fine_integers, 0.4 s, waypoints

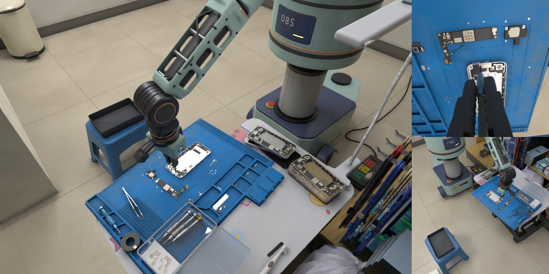R 712 83 479, -9 -2 -100, 26 -96 0, 10. Camera 945 521 1083, -44 -55 -71, -77 63 -1
71226,8297,47858,30978,4177,-1481,972

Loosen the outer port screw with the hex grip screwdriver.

71011,8555,47704,27215,14735,-1300,0
